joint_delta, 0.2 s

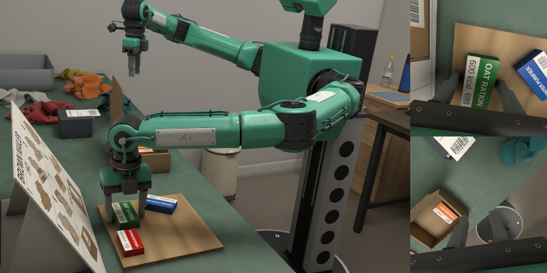R joints 105 38 -86 89 -77 104 -95, 618 -200 1061, -2 0 -100, -52 -86 1, 36. L joints 92 40 -100 61 96 -83 -65, 743 383 847, 0 -1 -100, -100 -8 1, 69. Torso joints 531. Base. Camera 899 1267 1395, -34 -87 -35, -94 33 8

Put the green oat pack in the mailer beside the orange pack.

L500500500500500500500471 B500500500
